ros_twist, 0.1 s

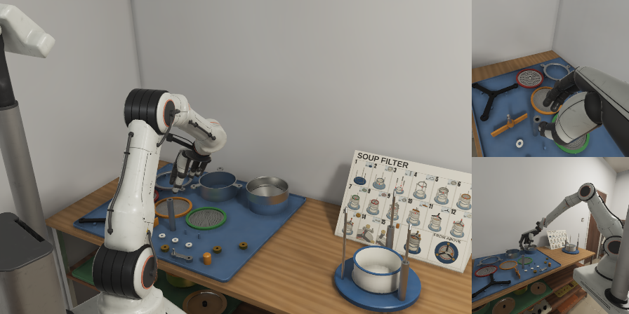R 537 436 189, -33 26 -91, 64 76 -1, 33, tips 21 39 177, 33 94 178, 9 94 178, -14 57 93, -30 55 84. Base. Camera -415 -874 1036, 62 66 -42, 71 -70 -4

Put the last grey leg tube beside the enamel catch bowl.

twist: {linear: {x: -0.018, y: 0.040, z: -0.052}, angular: {x: 0.00, y: 0.00, z: 0.00}}
gripper: {position: 0.034}
thumb: {thumb_x: 0.000, thumb_y: 0.000, thumb_z: 0.000}
index: {index_x: 0.000, index_y: 0.000, index_z: 0.000}
middle: {middle_x: 0.000, middle_y: 0.000, middle_z: 0.000}
ring: {ring_x: 0.000, ring_y: 0.000, ring_z: 0.000}
little: {little_x: 0.000, little_y: 0.000, little_z: 0.000}
cmd_vel: {linear: {x: 0.000, y: 0.000}, angular: {z: 0.00}}
